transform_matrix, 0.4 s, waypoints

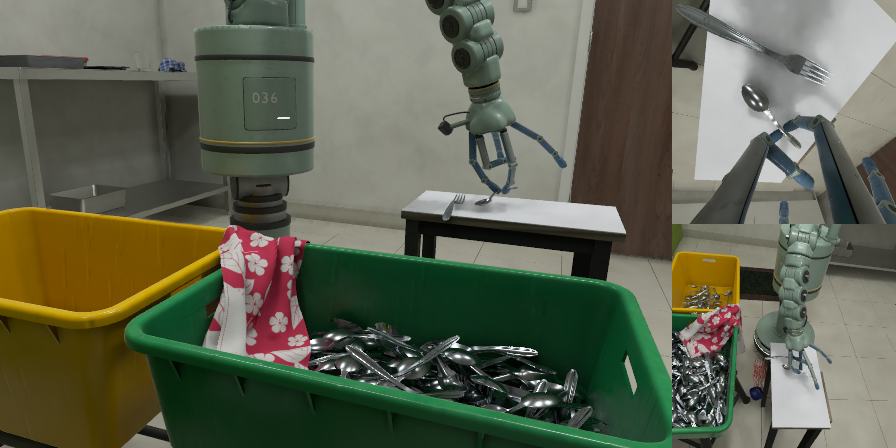R 467 408 641, -4 34 -94, -24 91 34, 182, tips 0 50 141, 8 -3 193, 76 104 177, -76 104 177, -7 -2 192. Camera 1333 -320 853, -89 36 -26, 37 93 1
matrix: -0.970 -0.241 -0.041 0.467 -0.240 0.910 0.338 0.408 -0.044 0.338 -0.940 0.641; gripper: 0.182; thumb: 0.000 0.050 0.141; index: 0.008 -0.003 0.193; middle: 0.076 0.104 0.177; ring: -0.076 0.104 0.177; little: -0.007 -0.002 0.192

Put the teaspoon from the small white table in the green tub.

matrix: -0.969 -0.241 -0.043 0.466 -0.242 0.911 0.335 0.408 -0.041 0.336 -0.941 0.645; gripper: 0.181; index: 0.001 0.000 0.190; middle: 0.075 0.104 0.177; ring: -0.075 0.104 0.177; little: 0.000 0.000 0.189
